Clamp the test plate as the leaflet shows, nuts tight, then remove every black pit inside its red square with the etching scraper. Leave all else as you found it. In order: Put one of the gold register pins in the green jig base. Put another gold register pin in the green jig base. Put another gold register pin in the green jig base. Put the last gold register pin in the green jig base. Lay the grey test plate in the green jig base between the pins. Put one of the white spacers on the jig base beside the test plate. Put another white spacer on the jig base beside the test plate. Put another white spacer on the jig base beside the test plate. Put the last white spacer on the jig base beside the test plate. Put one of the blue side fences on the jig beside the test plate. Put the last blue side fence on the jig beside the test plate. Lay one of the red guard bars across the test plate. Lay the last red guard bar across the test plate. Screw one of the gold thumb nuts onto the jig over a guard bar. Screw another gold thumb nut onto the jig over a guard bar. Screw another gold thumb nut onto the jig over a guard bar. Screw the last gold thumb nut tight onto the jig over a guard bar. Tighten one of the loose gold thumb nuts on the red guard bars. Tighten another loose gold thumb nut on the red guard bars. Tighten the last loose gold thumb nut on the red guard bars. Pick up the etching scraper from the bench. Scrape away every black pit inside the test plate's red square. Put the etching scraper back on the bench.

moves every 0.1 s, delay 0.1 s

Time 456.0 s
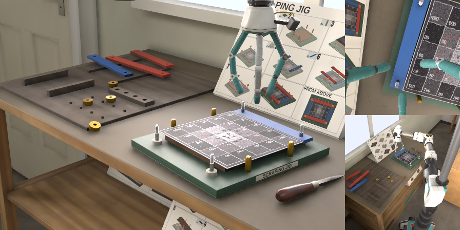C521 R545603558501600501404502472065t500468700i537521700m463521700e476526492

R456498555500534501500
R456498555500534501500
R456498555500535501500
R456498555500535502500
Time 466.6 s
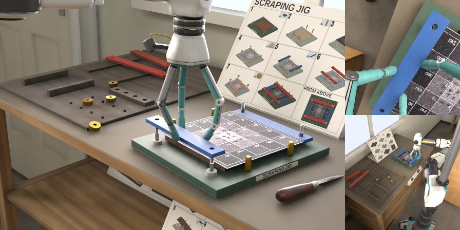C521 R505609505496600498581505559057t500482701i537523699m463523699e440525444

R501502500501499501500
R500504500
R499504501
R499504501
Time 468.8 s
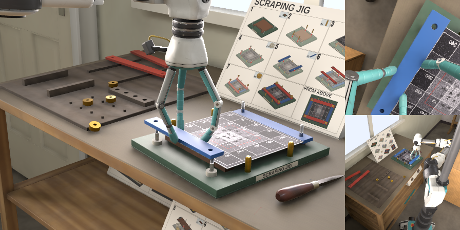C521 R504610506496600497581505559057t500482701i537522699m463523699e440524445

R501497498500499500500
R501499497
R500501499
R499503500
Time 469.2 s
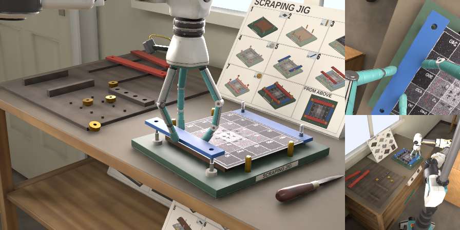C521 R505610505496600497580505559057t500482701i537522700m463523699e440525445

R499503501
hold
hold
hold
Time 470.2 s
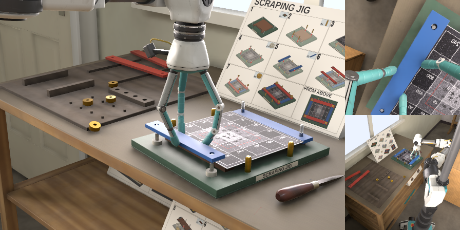C521 R505612505496600497580505559057t500482701i537522700m463523699e440525445

R499506501
R499506501
R499505501
R499503501
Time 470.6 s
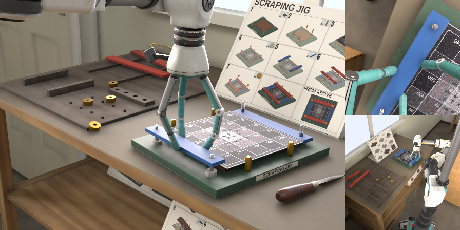C521 R505614505496600497580505559057t500482701i537522700m463523699e441525445

hold
hold
hold
Rt500492499i500498500m501498500
Rt500494498i500497500m501497501
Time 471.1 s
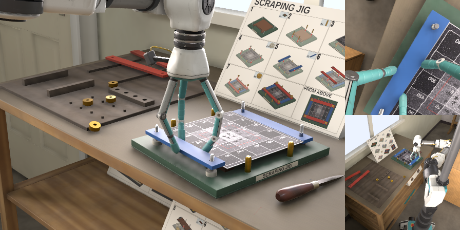C521 R505615505496600497580505559057t500482701i537522700m463522699e441525445

Ri500497500m501496501
R498499500t500491500i500496500
Rt500488501m502496500
Ri499496500m502496499
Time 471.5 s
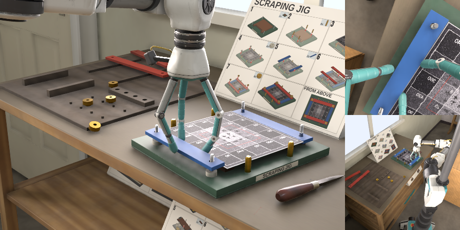C521 R505615505496600497580505559063t500471700i537521700m463521700e441525445

Rm502496498
hold
hold
R500499501
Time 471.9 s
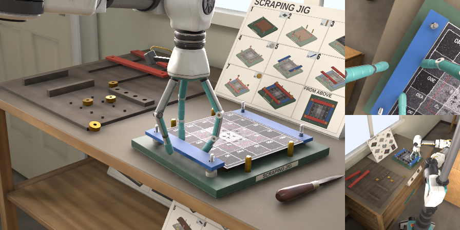C521 R505615505496600497580505559067t500464701i537521700m464521699e441525445

R501499502
R502499503
hold
Ri500503499m499504501
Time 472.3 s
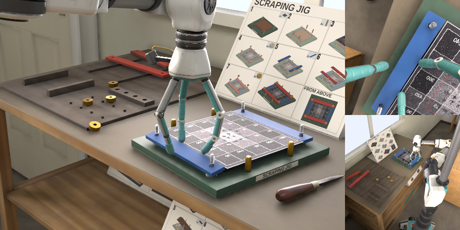C521 R506615506496600497580505559064t500464701i536518700m465518698e442525446

Rt500502500i500504500m498504502
Rt500503499m498503501
Rt500503499
Rt500502499
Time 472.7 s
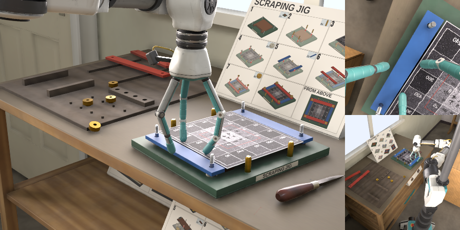C521 R506615506496600497580505559065t500468700i537521700m463522700e442525446

Rt500501500i500499500
hold
R500498501
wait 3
R499484501
R498469505
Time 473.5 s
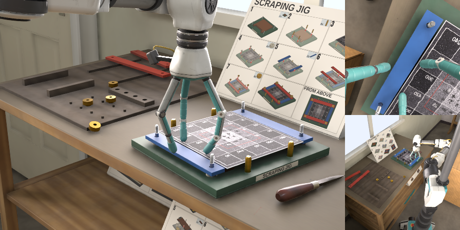C521 R506615506496600497580505559065t500468700i537521700m463522700e442525446

R495461521e508496506
R491465540500499500500e518498514
R487477559e529501523
R486488569e535501529
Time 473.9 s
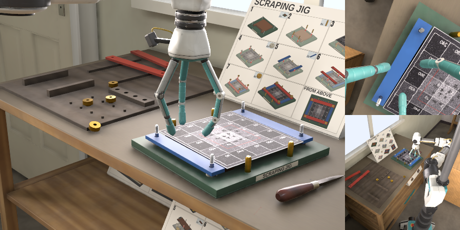C521 R505604513496600497580505560065t500468700i537521700m463522700e445524449

R484495573500499500500e540502537
R484498574500498500500e540503540
R484499574e540503544
R484499574e539503547
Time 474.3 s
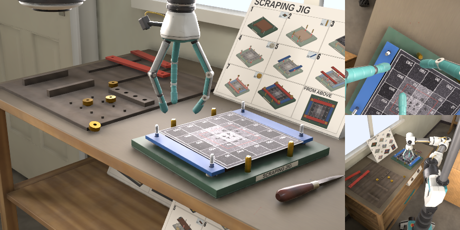C521 R500603536496600497579505561065t500468700i537521700m463522700e458524461

R484498574e537501550
R483499573501499500500e535502553
R483499573e533503557
R483499574501498500500
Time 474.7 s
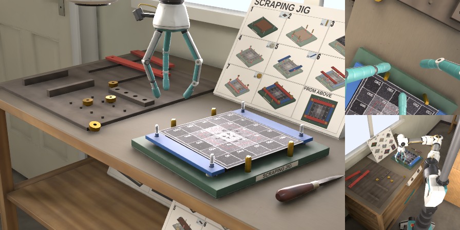C521 R496603560496600496579505562065t500468700i537521700m463522700e470525477

R483498573
R483499573
R483499573500499500500
R483499573
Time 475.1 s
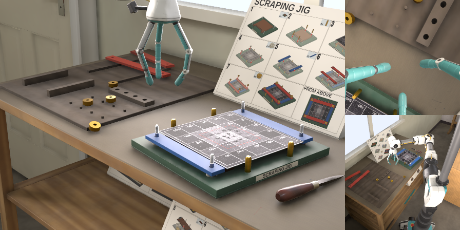C521 R491603584496600497578505563065t500468700i537521700m463522700e478526498

R483498573501498500500
R483498572
R483498572501498499500e504502568
R483498573e500500571
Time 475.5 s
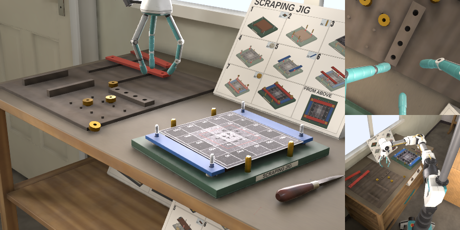C521 R486603607496600496577506564065t500468700i537521700m463522700e482527521

R483498573e496499571
R483499573501499499500e491500571
R484498572e487501570
R483498572501499500500e482500571
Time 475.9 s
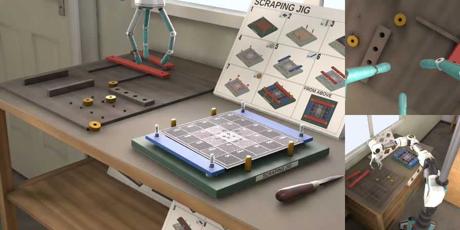C521 R481603631496600496576505565065t500468700i537521700m463522700e480526545

R483499572
R483498573501498500500
R483498573501498499500
R484499571
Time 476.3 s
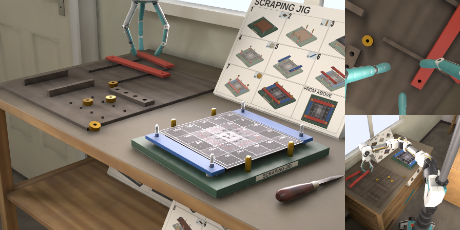C521 R476603655495600496575506566065t500468700i537521700m463522700e471527569

R485504565
R487510556501499499500
R490516537
R494519520
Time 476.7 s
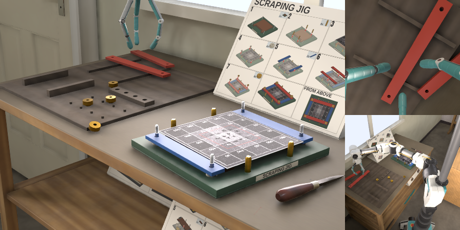C521 R472605676496600496574506567065t500468700i537521700m463522700e457529589

R497514507
R499508501
hold
hold
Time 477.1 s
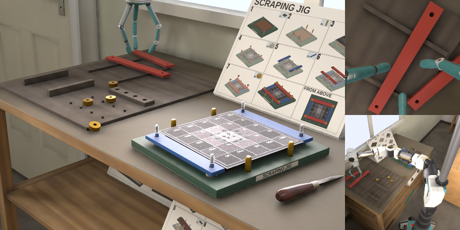C521 R471610680496600497574505567065t500468700i537521700m463522700e455531591

hold
hold
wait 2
R498498497
R498498496
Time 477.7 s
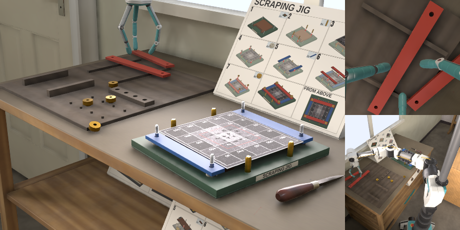C521 R471610680496600497574505567065t500468700i537521700m463522700e455531591

hold
hold
hold
R498507499e496502504
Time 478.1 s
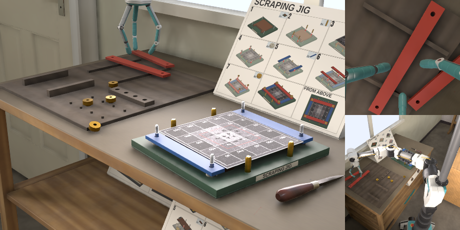C521 R471610679497600497574505567065t500468700i537521700m463522700e455531590

R499516500
R499523500
R499526500
R498523499
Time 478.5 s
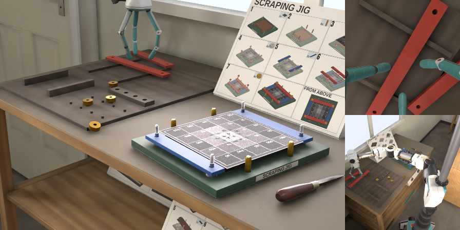C521 R471616680496600497574505567065t500468700i537521700m463522700e454533591

R498518499
R498510499
hold
hold
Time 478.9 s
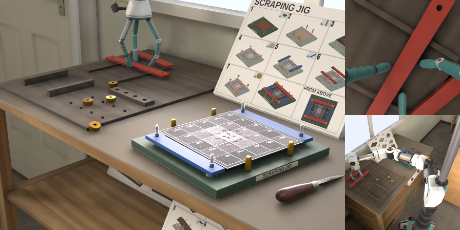C521 R471621680496600497574505567065t500468700i537521700m463522700e453536592

R499499498
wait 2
Rt500507502
hold
Rt500508501
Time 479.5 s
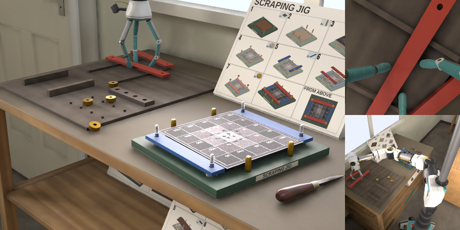C521 R471621680496600497574505567063t500472701i537521700m463522700e454536592

Rt500511499
Rt500512498
Rt500513498
Rt500514497m501497500
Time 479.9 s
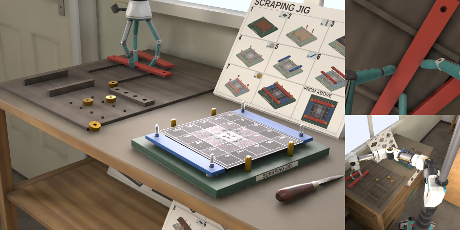C521 R471621680496600497574505567057t500482701i537523700m463523700e454536592

Rt500515496i500496500m502494500
Rt500516494i500492499m502490499
Rt500516495i500488499m503487499
Ri499486498m504485498
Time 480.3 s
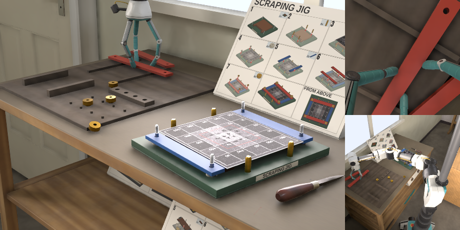C521 R471621680497600497574505567057t500485701i537525700m463525700e454536592

Rt500516495i497485499m505484498
hold
hold
R498484499
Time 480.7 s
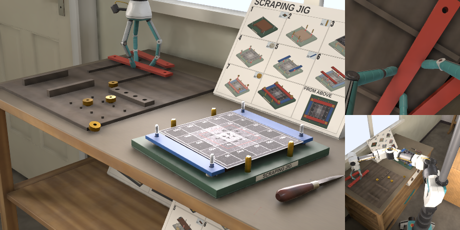C521 R471622680496600497574505567056t500484701i537523699m463523699e454536592

R499468497500499500500
R502451489500494500500
R505446476500488500500e523474477
R511453460500483500500
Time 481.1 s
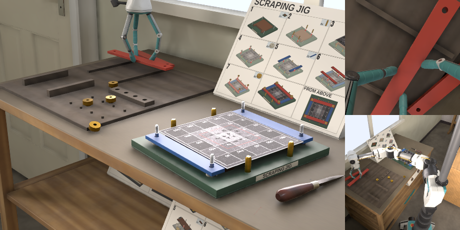C521 R472612678497600497572505570056t500483701i537523699m463523699e458531588

R516465445500481500500
R520479435500480500500
R521488431500480500500
R522494430500480500500
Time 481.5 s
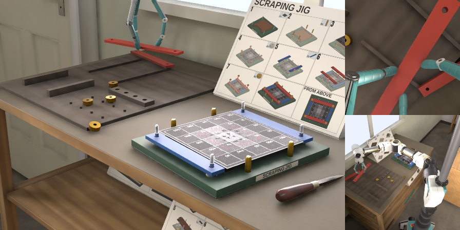C521 R477602662498600497556504583056t500483701i537523699m463523699e471526568

R522496430500480500500e527498433
R521498430500479500500e522498434
R521498430499479501500
R521498429499479501500
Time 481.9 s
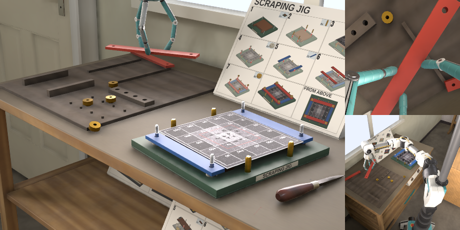C521 R485601639499600497535503594056t500483701i537523699m463523699e479526546

R521498429499480500500
R522498429499480500500
R521498430499480500500
R522498430499480500500
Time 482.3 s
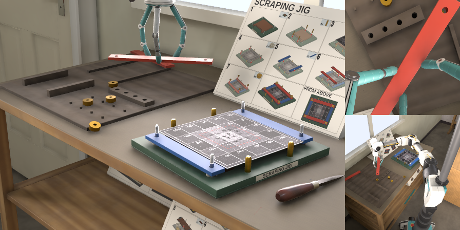C521 R492601617500600497513503599056t500483701i537523699m463523699e482526524

R521498430500479500500
R522498430500479500500
R522498430499479500500
R522498430499480500500
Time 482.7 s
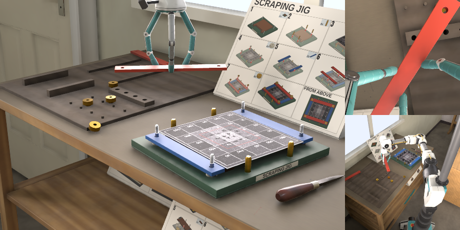C521 R500601594501600497490503599056t500483701i537523699m463523699e480525503

R522498430499480500500e484500444
R521498430499480500500e482502447
R521498430499480500500
R521499431499479500500
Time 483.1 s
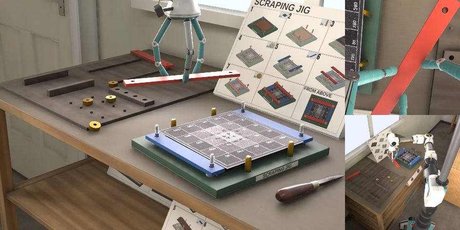C521 R508601572501600496468504595056t500483701i537523699m463523699e474525485

R521500431499480500500
R519504437499481500500
R516509447499484499500e481501469
R510516465499488499500
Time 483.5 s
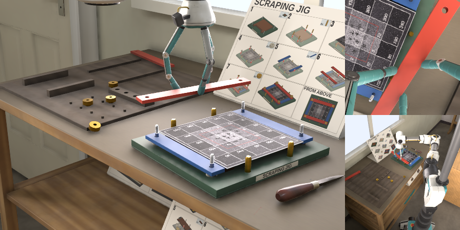C521 R515602550502600496448504585056t500483701i537523699m463523699e466525471

R505519481
R501515493
hold
hold
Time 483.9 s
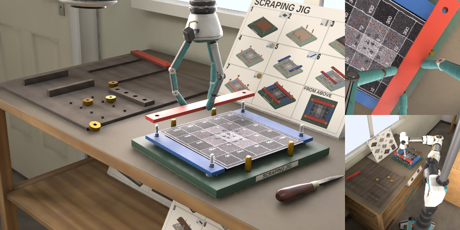C521 R517607543503600496441505580056t500483701i537523699m463523699e464525469

R498499500
hold
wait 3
R499498501
hold
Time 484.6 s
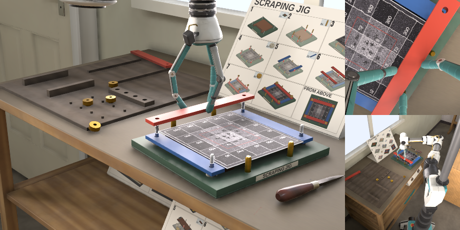C521 R517608543503600496441505581056t500483701i537523699m463523699e464525469

hold
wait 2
R498501500500499501500
R498503499
R498505499
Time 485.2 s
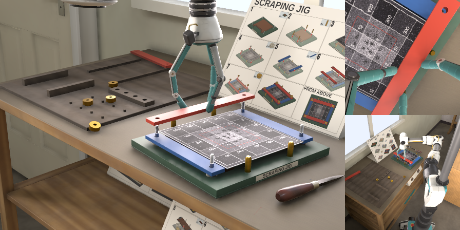C521 R517608544503600496441505580056t500483701i537523699m463523699e465525469

R498505499
R498504500
R498504500
hold
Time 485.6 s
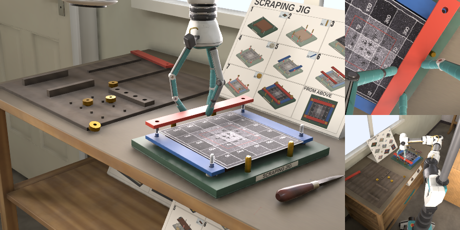C521 R517610544502600496440505580056t500483701i537523700m463522699e465525470

hold
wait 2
R499499500
R499500500
R499503500
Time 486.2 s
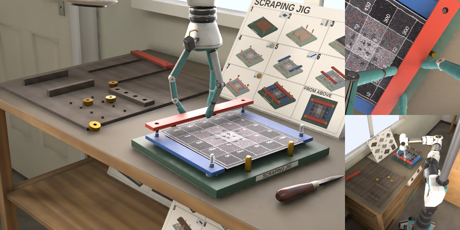C521 R517611544502600496440505580056t500483701i537523699m463522699e465525470

R499505500
R498506500
R498506500
R498506499
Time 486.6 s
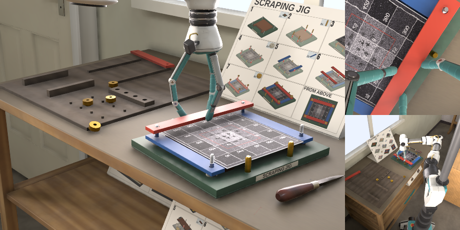C521 R517613544502600496440505580056t500483701i537523700m463522699e465525470

R498505499
R499503499
hold
hold
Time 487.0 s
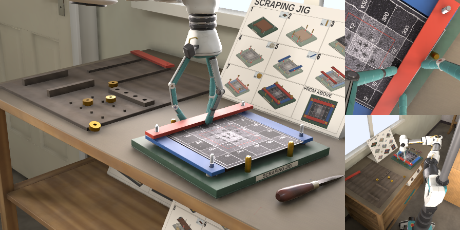C521 R517615544502600496440505580056t500483701i537523700m463522699e465525470

hold
Rt500493499i500497500m500498501
Rt500495498i500496500m500497501
Rt500495498i500495500m500497501
Rt500492499i499495499m501496500
